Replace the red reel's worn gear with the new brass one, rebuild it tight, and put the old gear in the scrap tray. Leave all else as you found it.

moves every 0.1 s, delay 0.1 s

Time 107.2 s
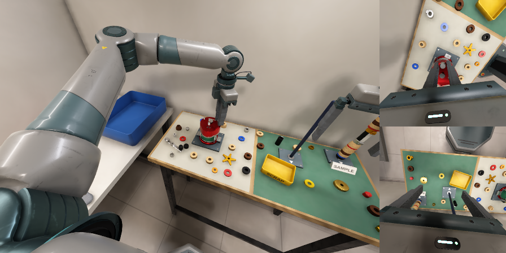C543 R614585319500600500410500544128e653537246 L532607372500600500509500400026e448530361

L500499499501574500500e501512503
L500499499500574500500
L499499500500574500500e502509502
L499500499500574500500
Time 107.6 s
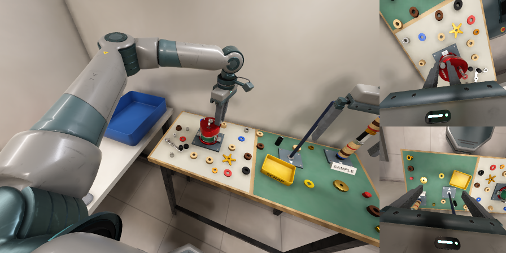C543 R614585319500600500410500544128e653537246 L532608372500600500431500428026e448533362

L499500499500574500500e501507501
L499499499500574500500
L499499500500573500500
L499499500500573500500e500507501
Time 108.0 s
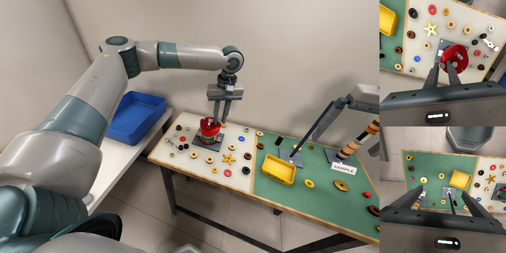C543 R614585319500600500410500544128e653537246 L532608372500600500400500505026e448536362

L499499499500574500500
L499499499500574500500
L499499499500574500500e500507501
L499499500500561500500
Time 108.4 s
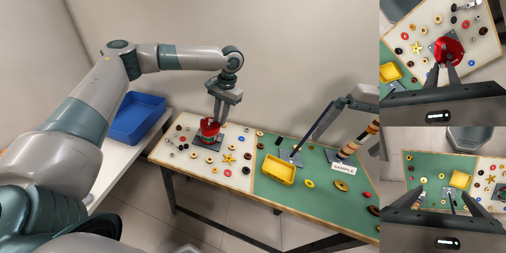C543 R614585319500600500410500544128e653537246 L532607372500600500438500579026e448538363

L499499500500538500500
L499499499500504500474
L500499499500469499500
L499499500500444499500e501498500
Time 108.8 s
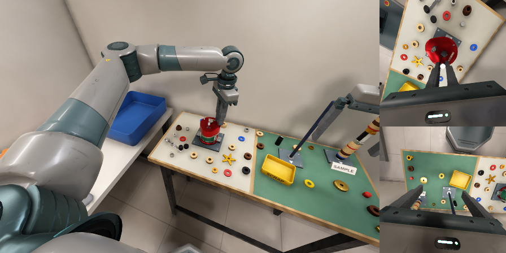C543 R614585319500600500410500544128e653537246 L532608372500600500472500596018e448539363

L499499500500431500500
L499499500500427500500e503493499
L499499500500426500500
L499499500500426500500e502491498
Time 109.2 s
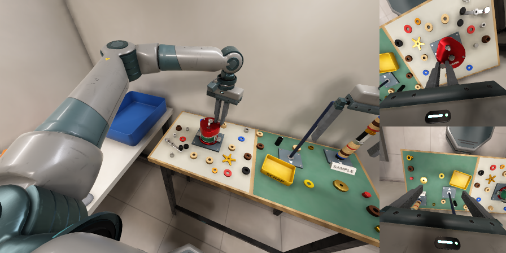C543 R614585319500600500410500544128e653537246 L532608372500600500413500549018e448538363

L499499500500426500500
L499499500500426500500
L499499500500426500500e503493499
L499499500500426500500
